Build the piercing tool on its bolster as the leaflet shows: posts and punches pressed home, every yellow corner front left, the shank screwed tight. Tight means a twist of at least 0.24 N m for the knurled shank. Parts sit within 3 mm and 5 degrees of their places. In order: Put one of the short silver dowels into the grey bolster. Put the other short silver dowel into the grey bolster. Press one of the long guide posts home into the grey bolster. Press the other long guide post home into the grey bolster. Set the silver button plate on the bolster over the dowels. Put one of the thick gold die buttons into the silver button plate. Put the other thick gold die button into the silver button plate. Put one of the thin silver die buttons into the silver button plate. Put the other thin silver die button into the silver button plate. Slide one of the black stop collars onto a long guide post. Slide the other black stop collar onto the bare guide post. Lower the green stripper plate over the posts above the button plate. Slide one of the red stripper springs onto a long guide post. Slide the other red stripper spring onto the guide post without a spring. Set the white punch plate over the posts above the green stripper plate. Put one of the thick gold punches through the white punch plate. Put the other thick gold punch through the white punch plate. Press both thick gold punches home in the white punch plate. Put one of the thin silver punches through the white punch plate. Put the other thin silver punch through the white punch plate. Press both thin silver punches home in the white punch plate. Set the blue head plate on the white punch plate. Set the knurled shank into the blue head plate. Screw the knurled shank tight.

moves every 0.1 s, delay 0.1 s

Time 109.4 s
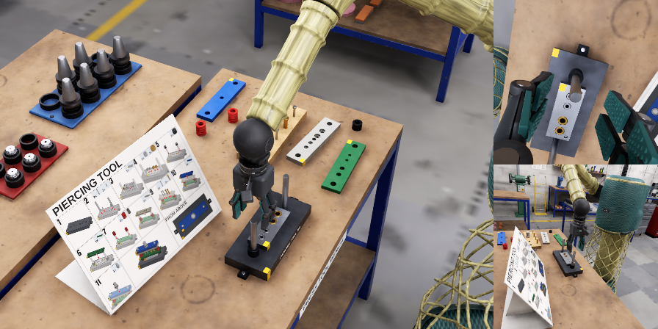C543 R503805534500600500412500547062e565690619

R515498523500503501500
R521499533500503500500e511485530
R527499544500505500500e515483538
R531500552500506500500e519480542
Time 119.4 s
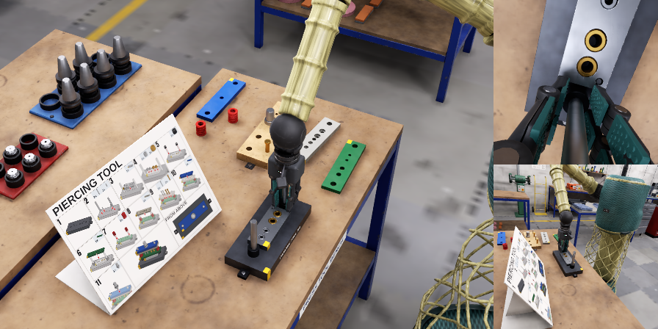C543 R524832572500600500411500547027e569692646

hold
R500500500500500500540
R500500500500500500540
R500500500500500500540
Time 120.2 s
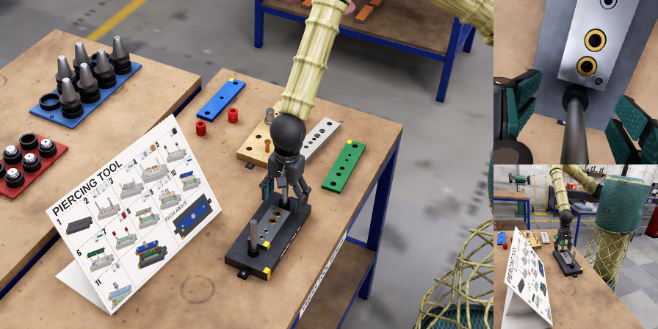C543 R523832572500600500411500546085e569692646

R501494500
R500487500500501500500
R501476500500503500500
R503468502501505500500e513481508
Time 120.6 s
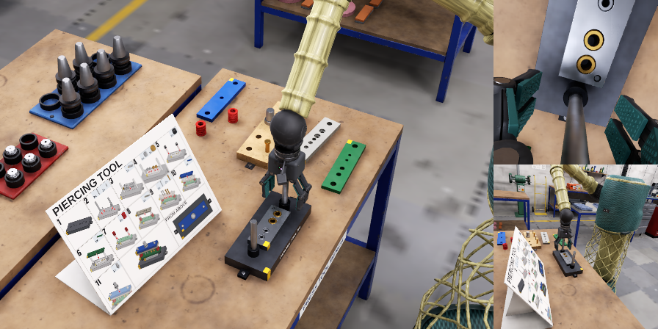C543 R524827572500600500412500548085e571688647

R506466506501511500500
R510469510500519499500
R513473513500526500500
R516479516500531500500e520471503
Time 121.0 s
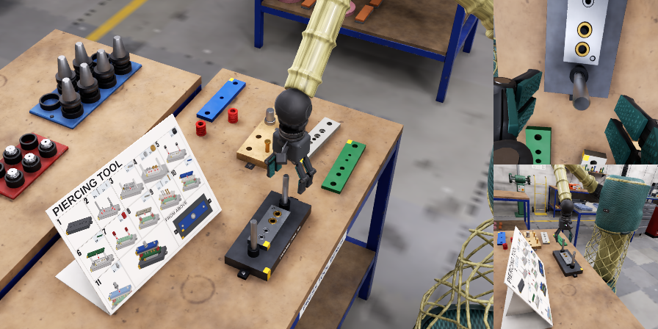C543 R528813576499600500428500570085e580676649

R517486518500534500500e519474502
R517491519500535499500e518476498
R518495519500535499500e517477494
R518497518501535500500e516477491
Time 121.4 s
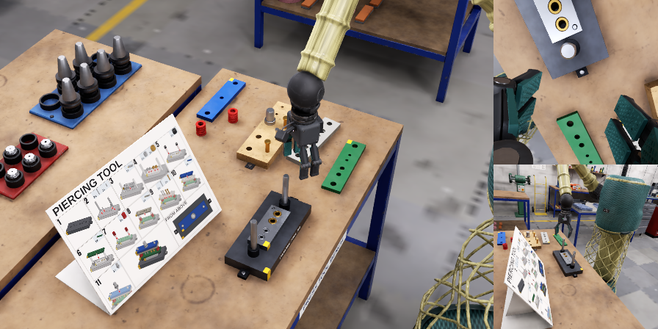C543 R535809584500600499473500596085e588665649

R517499517501535500500
R517501517500534500500
R518503518500534499500
R518504519500534499500e510484483
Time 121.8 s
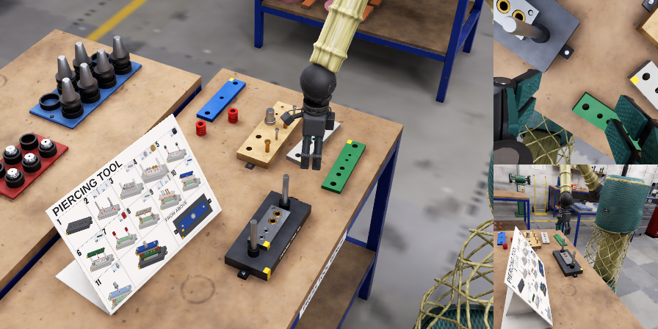C543 R542809591499600500519501598085e593658645

R517506519501535500500e509485481
R518507518501535500500
R518508518501535500500
R518509518500534500500
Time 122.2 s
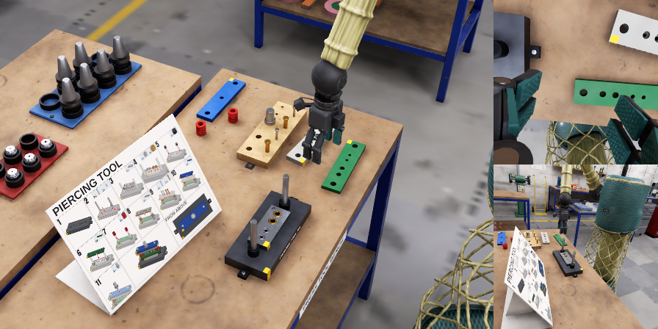C543 R550812599500600500566500575085e597651637

R517509518500534500500
R517511519501534500500e500496481
R518513518501534499500e497499483
R518514518500535500500e495501484
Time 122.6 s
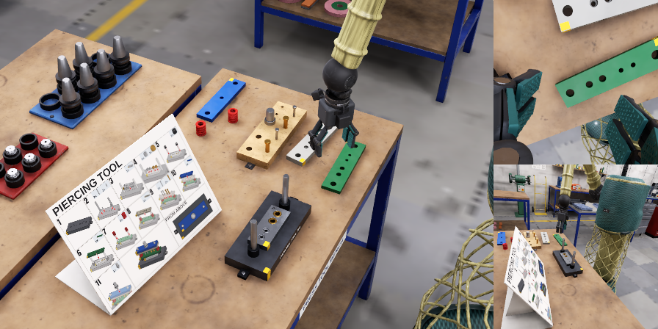C543 R558818608500600500597500525085e598648626

R518515518500534500500
R517516517500532500500
R515516515501528500500
R512516513501524500500
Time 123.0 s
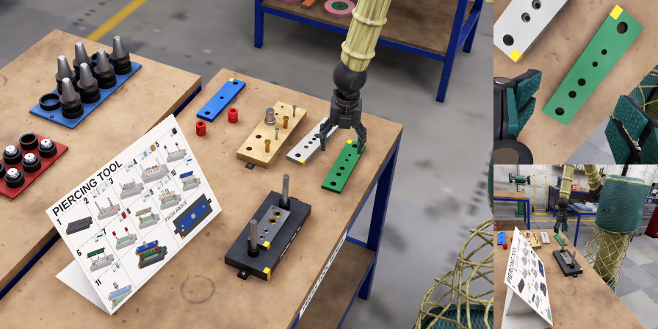C543 R565824615500600499598500482085e595650622

R510516509500519500500
R508515507500513500500
R504513504500507500500
R501510501
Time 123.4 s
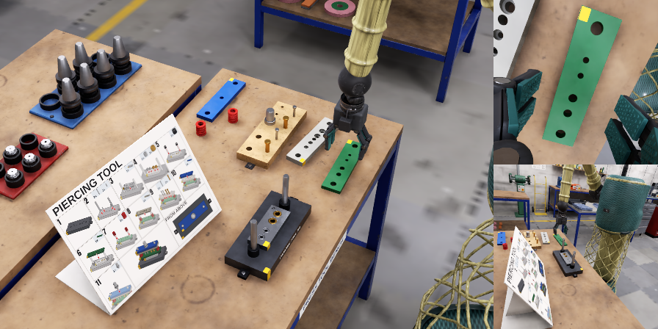C543 R569831619500600500590500457085e589656620

hold
hold
R501500500
hold
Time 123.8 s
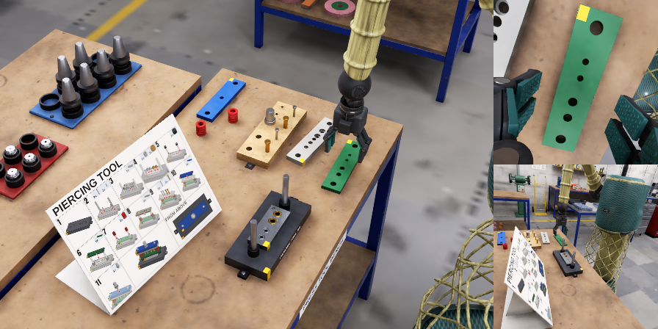C543 R569832619500600500590500457085e588657620

hold
R500504499
R501509499
R501516499
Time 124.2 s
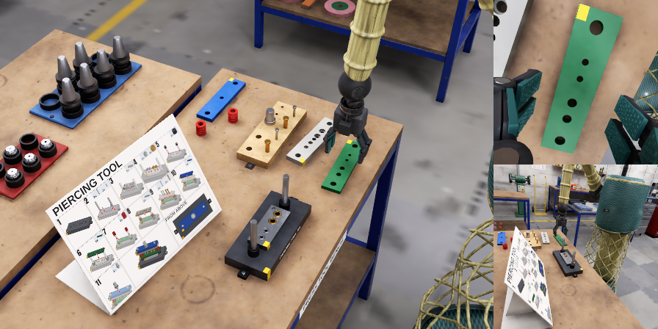C543 R569835619500600500590500457084e586658620

R500520499
R500520499
R501516499
R501510499
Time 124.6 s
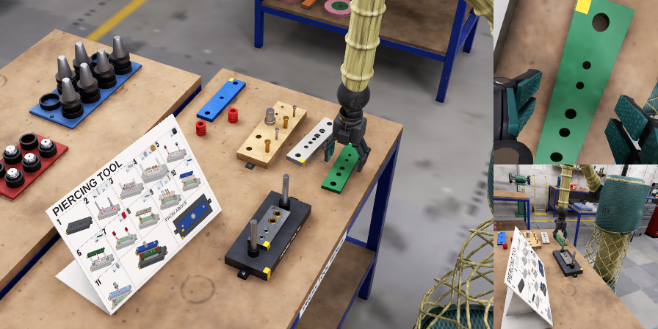C543 R569842619500600500590500457085e581664619

R500506500
R500503500
hold
hold
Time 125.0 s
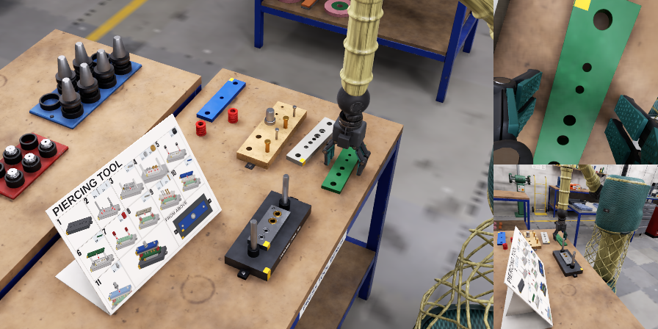C543 R569845619500600500590500457085e579667618

R500499499500500500460
R500500499500500500460
R500500500500500500460
R500500500500500500460
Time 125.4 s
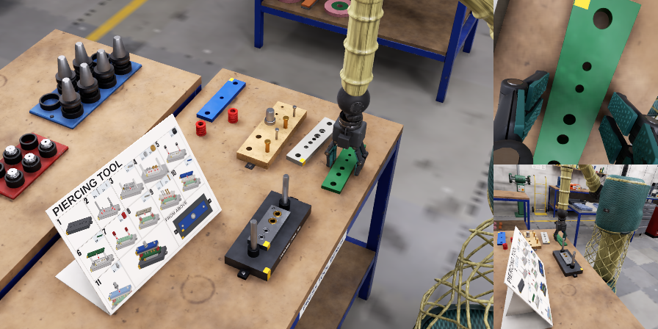C543 R569844619500600500590500457056e579667618

R501500500500500500490
R501500500500500500490
R501499500500500500490
R501494500
R500486499500499500500
R497476496500495500500
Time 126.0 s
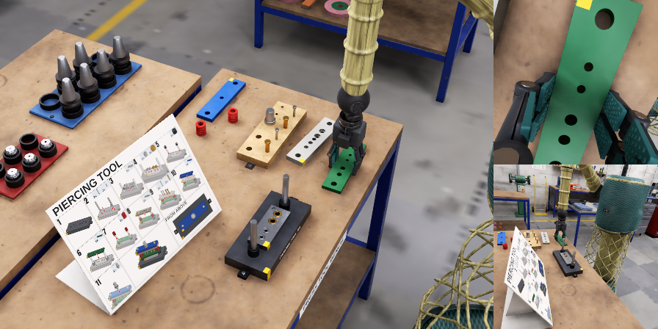C543 R569844619500600500590500457056e580666618

R494469492501490500500
R489463486501483500500
R485463481500477500500e525476503
R482468479499473500500e521482509
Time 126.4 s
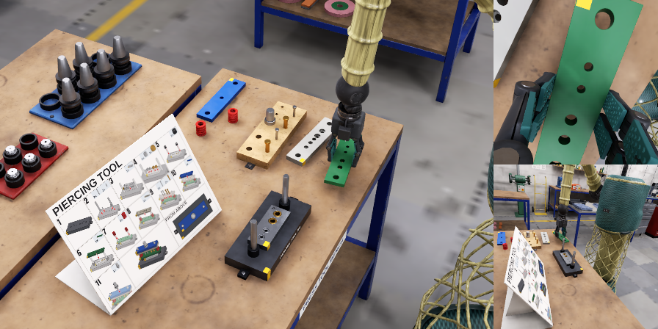C543 R565831614500600501597500476056e590654617

R481472479499472500500e517487511
R481474478500471500500e514490512
R481476477500471500500
R482478477499472500500
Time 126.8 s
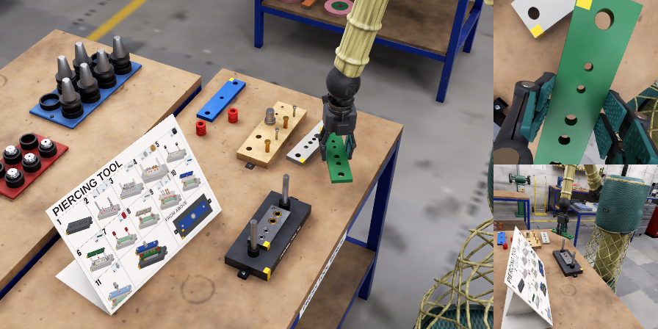C543 R558821606500600501599500514056e594650620

R482479478499472500500
R481480479499471500500
R481481478499471501500
R482482477499472501500e498507519
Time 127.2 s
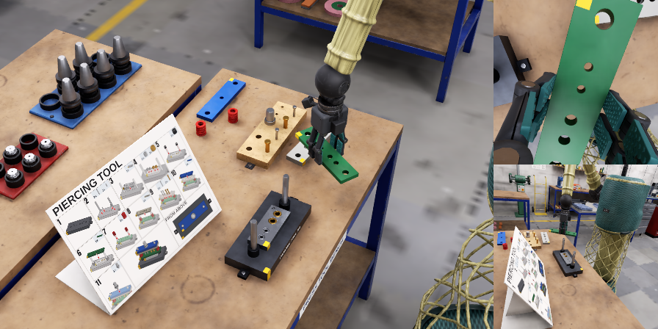C543 R549812596500600500580499560056e596650628

R482483477500472500500e495509519
R482484478500472500500e494511519
R482485478499472500500
R482485478499472500500
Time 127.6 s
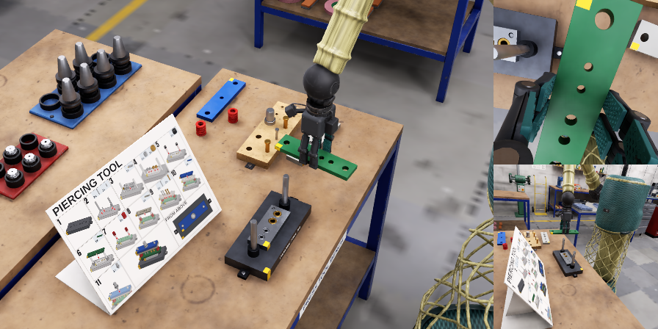C543 R542807587500600501551499586056e594653634

R482485478499471500500
R483487478500471500500e489516511
R483488477500472500500e487517509
R482488477499472501500e487517507
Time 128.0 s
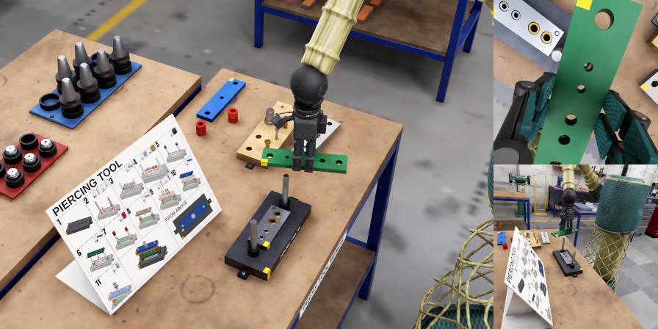C543 R533802577501600501503499600056e588661641

R482488478499472501500e488517506
R483490478499472500500
R482492478499471500500
R482493478499472500500
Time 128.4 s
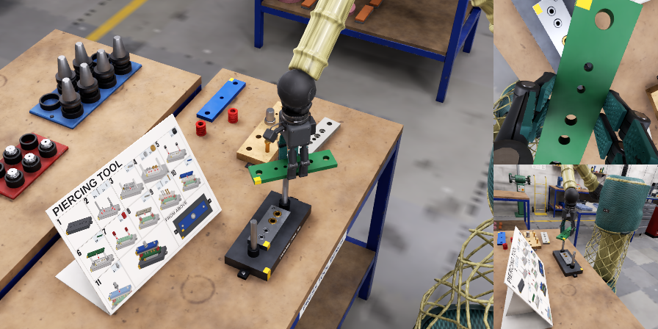C543 R526798568500600500465500594056e584667643

R483495477500472501500
R484497479500473501500e485520495
R485499481500476500500
R487502484499480500500
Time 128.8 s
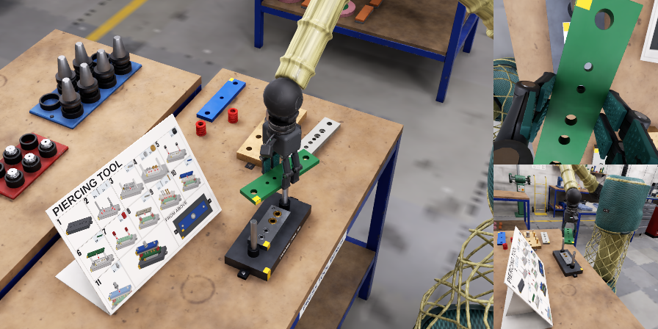C543 R518798558500600501426500567056e575678640

R490506487499483501500
R494511491499488501500
R496513493500492500500
R499511497e493511497
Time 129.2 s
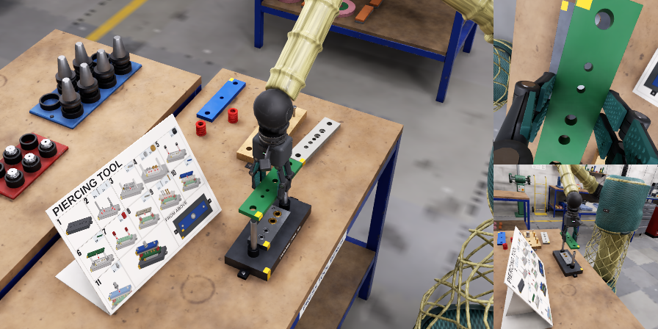C543 R513802553500600500412500548056e571684637

R500506499
R501501500
hold
hold
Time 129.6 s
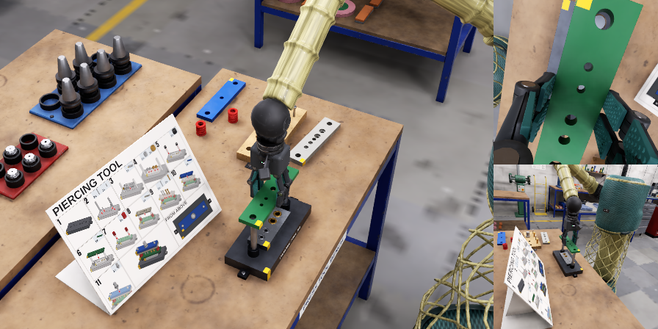C543 R513806552500600500412500547056e570686637

hold
R501497500
hold
R501498500
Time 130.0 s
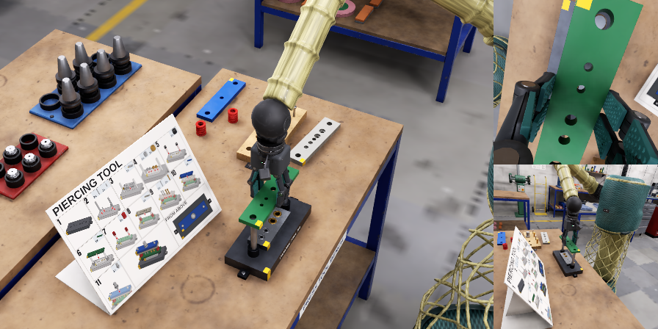C543 R513806552500600500412500547056e570686637

R501500500500499500500
R501502500
R501503500
R500506500
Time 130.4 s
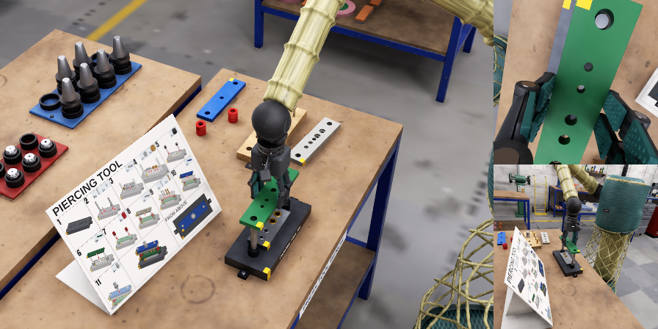C543 R513808552501600500411500546056e569687637

R500510500
R501516500
R501520500500500501500e493512497
R500521500
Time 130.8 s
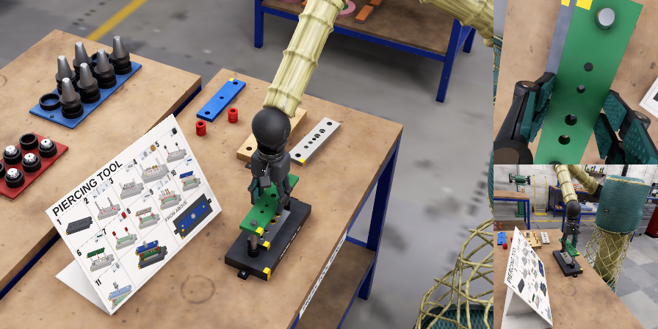C543 R513815552500600500411500546056e567691636

R501520500
R501519500
R500517500
R500513500
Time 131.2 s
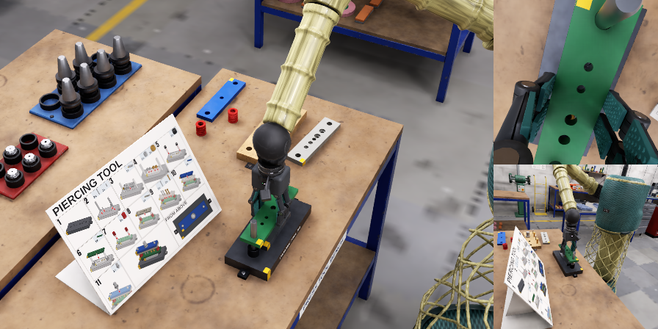C543 R513824552500600500411500546056e565695634

R501510500
R501506500
R501502500
R501499500
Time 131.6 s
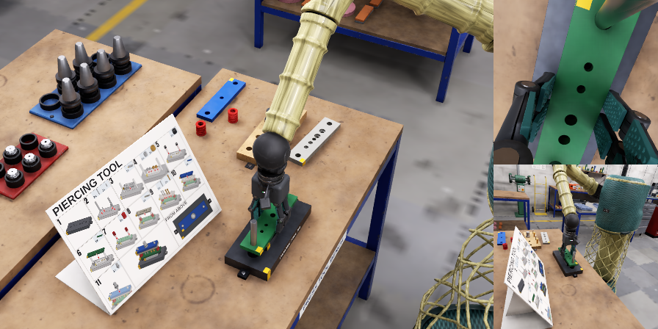C543 R513831552500600500411500546056e563698632

hold
hold
R501501500500500500513
R500500500
hold
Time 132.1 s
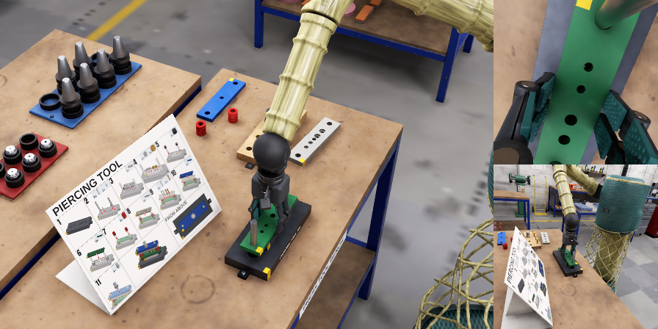C543 R513831552500600500411500546057e563698632

R500498500e500502503
R501494500
R501486500
R499474502
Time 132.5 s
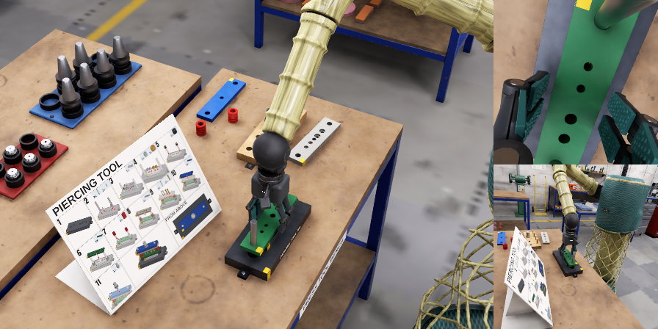C543 R513829553500600500411500546069e564697633

R497463506e510483513
R491459518
R485460532
R480467544e515491535
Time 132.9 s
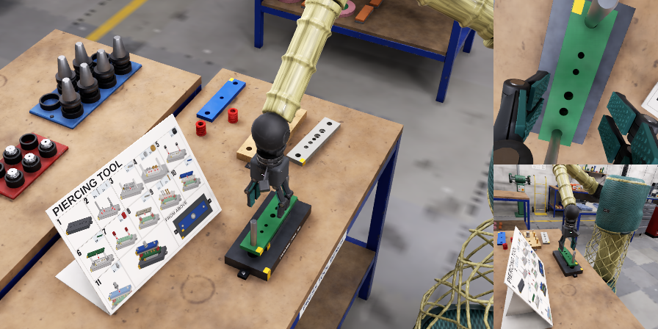C543 R511813558499600500411499546069e569689642

R476474551e513499538
R474484554e511504536
R473490556e510506532
R473495557e508510530
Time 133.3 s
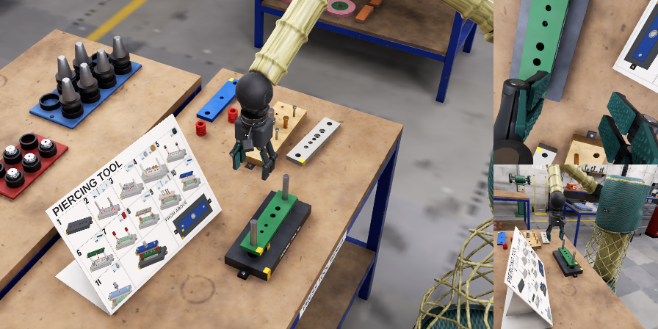C543 R500803580500600499411500546069e575690658

R473499557e507512527
R474503557e506514525
R474505557e504516522
R473507556e503517519
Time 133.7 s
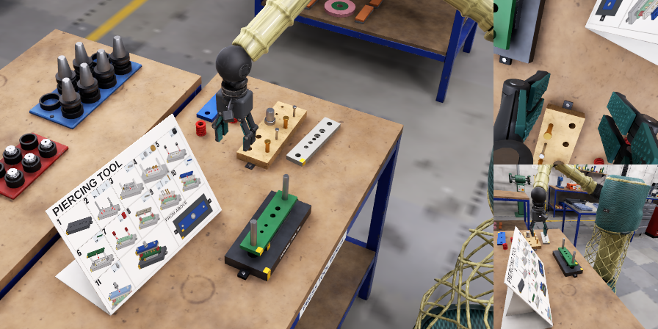C543 R490803602500600499411500546069e577695667

R473510556e501520517
R474513555e499521514
R474516556e498523512
R475520554e496525509
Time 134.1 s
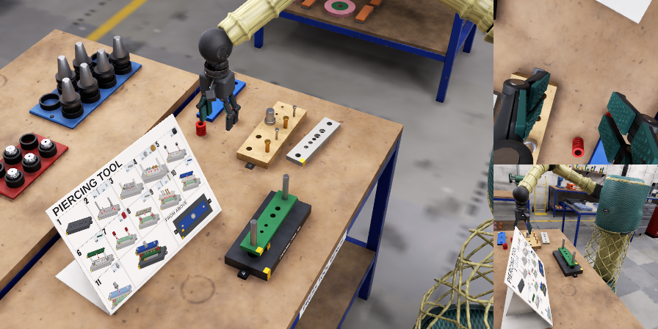C543 R478807627500600499411500546069e578703675

R476523551e494529507
R479526544
R483528536
R488527524
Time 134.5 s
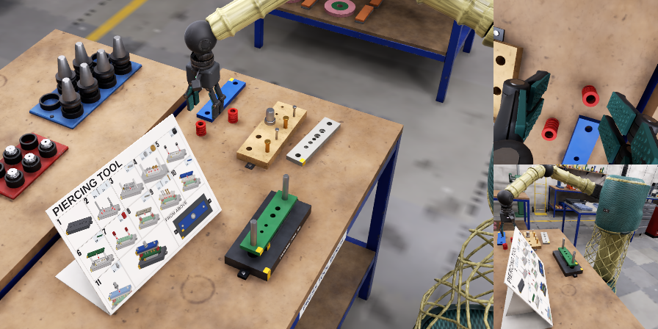C543 R467818651500600499411501546069e574718678

R493524514
R497518505
R499512500
hold
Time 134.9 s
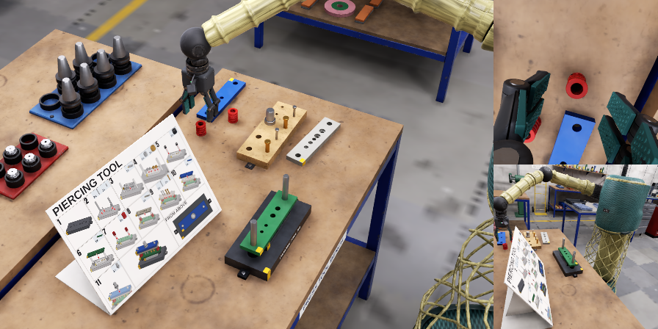C543 R464827657500600500411500546069e573724677

hold
hold
hold
hold
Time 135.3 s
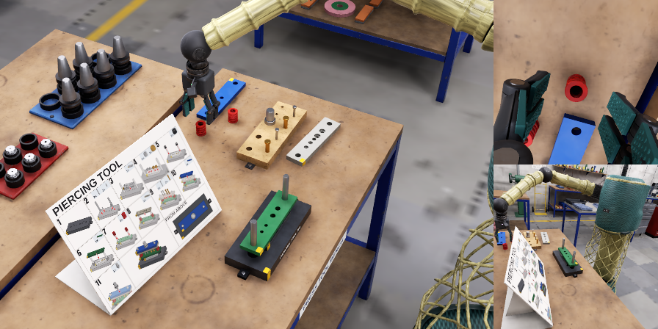C543 R464829657500600500411500546069e573724677

hold
R500506499500501500493
R499512499
R499517500
R500518500e498514501
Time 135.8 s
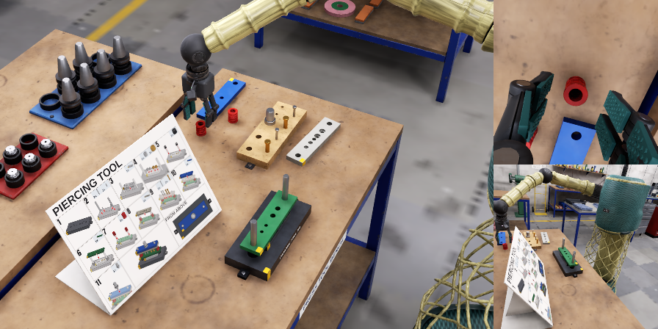C543 R463833657500600500412500547062e571727676

R501514499e498512501
R501508499
R500503499
hold
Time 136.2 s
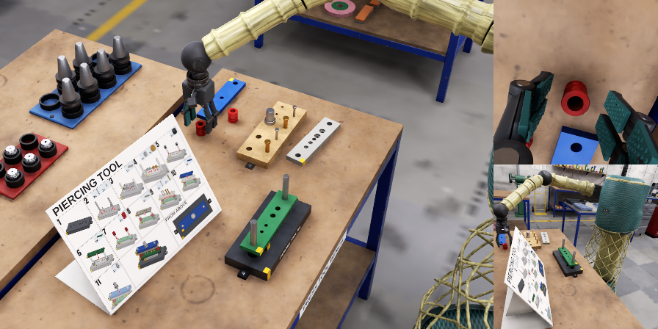C543 R464838657500600500412500547062e571730676

hold
hold
R500500500500500500460
R501500499500500500460
R501499499500500500460
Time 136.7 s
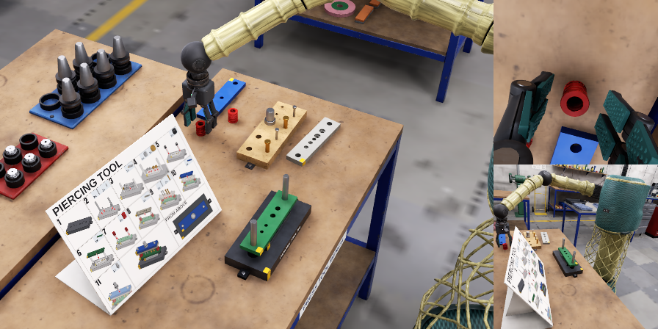C543 R463838657500600500412500547054e571730676

R500499500500500500460
R500500500500500500490
R500499499500500500490
R500496499500500500490
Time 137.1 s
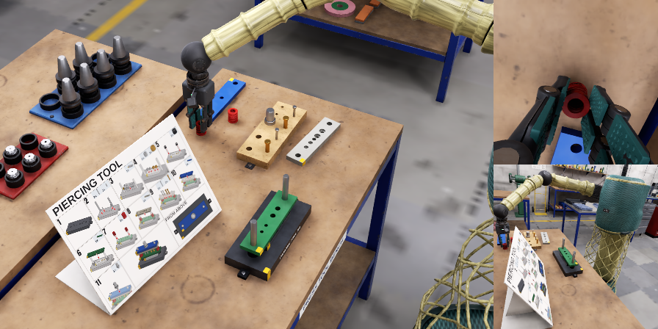C543 R463838657500600500412500547026e571730676

R500491499
R502482495
R505472487
R508465475
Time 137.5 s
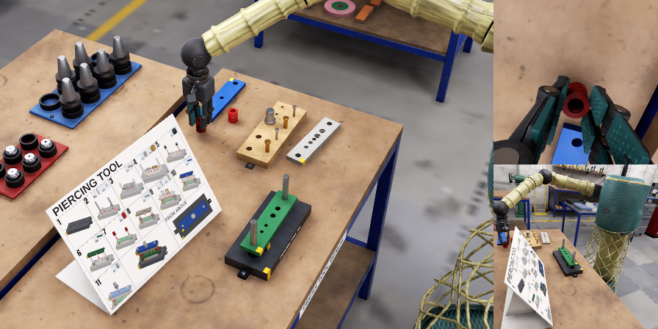C543 R464831654499600500412500547026e572725676

R512464461e504471496
R515467451e503471493
R516470447e501472489
R517473446e500475487
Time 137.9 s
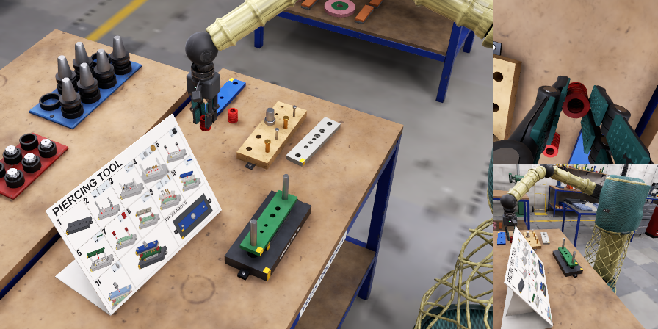C543 R469818638499600500412499547026e574715675

R518476444e499476484
R518478443e497478481
R518479442e496480479
R518481442e496481477
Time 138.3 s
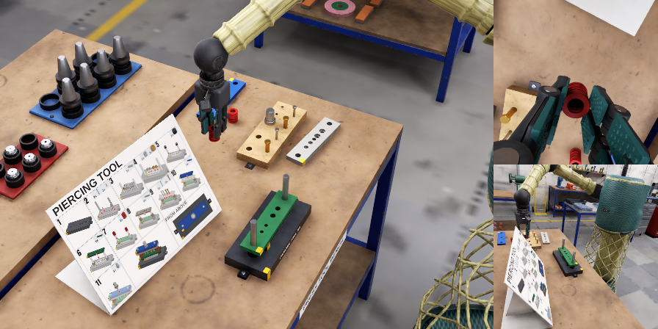C543 R477808614499600500412499547026e574704668

R518482442e495482475
R518483442e495483473
R518484442e495485472
R518485441e495486470
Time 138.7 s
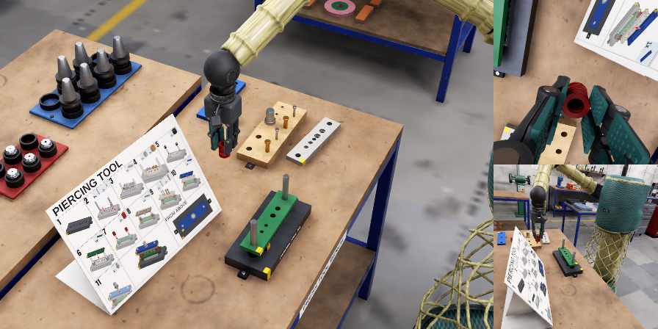C543 R485801589500600500412500547026e572695658

R518487441e494487468
R519489441e494489467
R519490441e495490466
R518492443e495492465
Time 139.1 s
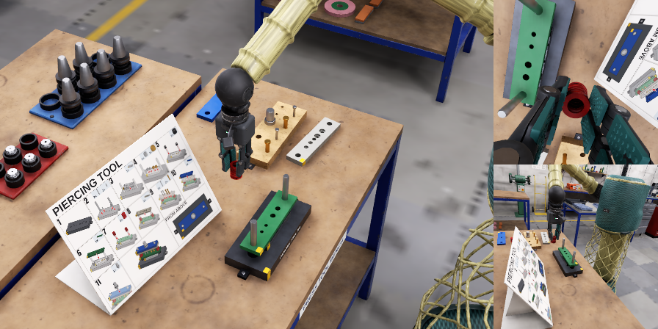C543 R494795560500600500412500547026e569688640

R517495446e495495465
R515499451e495498468
R513502459e495500472
R510507469
